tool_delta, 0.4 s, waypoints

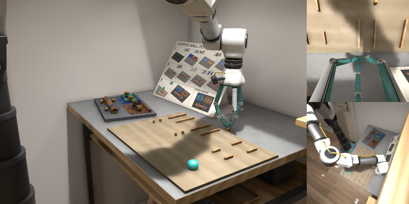R 264 380 964, 0 100 0, -2 0 100, 0, tips 0 -5 199, 5 3 199, -5 3 199. Base. Camera 406, 0 29 96, 100 1 0

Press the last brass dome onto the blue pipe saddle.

R501499496500500500525t500486500i511506500m488506500 B500500500
